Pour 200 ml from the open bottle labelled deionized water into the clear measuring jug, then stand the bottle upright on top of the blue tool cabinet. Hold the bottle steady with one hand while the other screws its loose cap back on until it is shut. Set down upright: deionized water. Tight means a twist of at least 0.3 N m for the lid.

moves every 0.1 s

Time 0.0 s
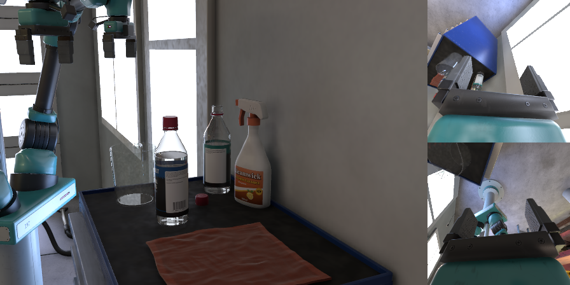C512 R407510495499600500450500414094 L425508615500600499550501587094

hold
L500501499499499501500
L501503496498498502500
L502507492496495503500
L502512488494492505500
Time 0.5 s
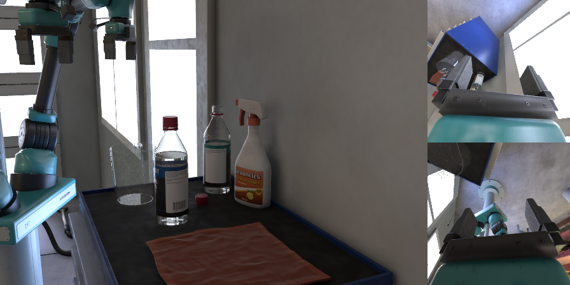C512 R407510494499600500450500414094 L425510613497600496547505588094

L503515484492489506500
L504517480490487508500
L504517479489487508500
L505517479489487508500
L506517479489486509500
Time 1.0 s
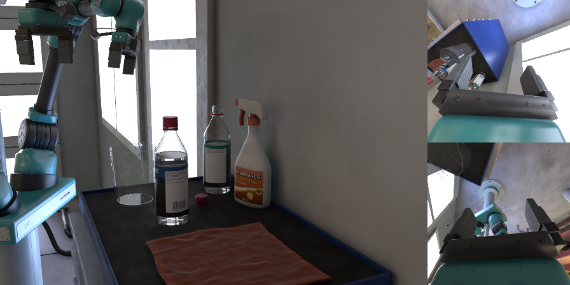C512 R407510495499600500450500414094 L428519602485596474520528594094

L508517479489486509500
L508515478489487508500
L508514479489487508500
L509514479489486509500
L510514479489486509500
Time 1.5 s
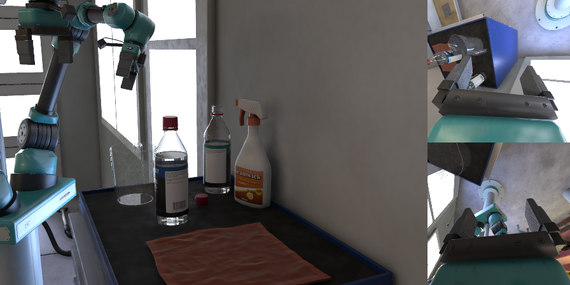C512 R407510495499600500450500414094 L432528590480585451490548587094

L511513479489486508500
L511512479489487508500
L513512481489487508500
L513512481489486508500
L514512481489486508500
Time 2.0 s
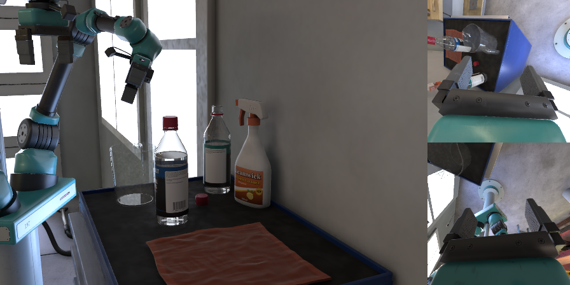C512 R407510495499600500450500414094 L439534579483570431461560570094

L515511482489487508500
L516511482489487509500
L515511482489487509500
L517511484489486508500
L518511484489486508500
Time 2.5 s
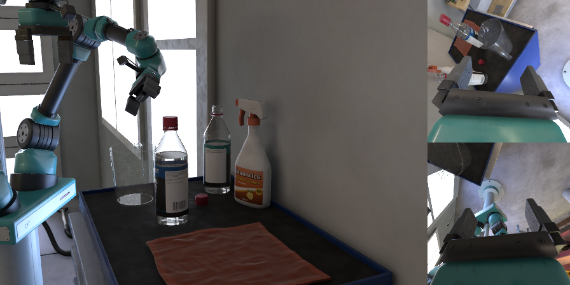C512 R407510495499600500450500414094 L448541569493552415436563544094

L518511485489486508500
L519510486489486508500
L519511486489486509500
L520511487489487509500
L521512488489487508500
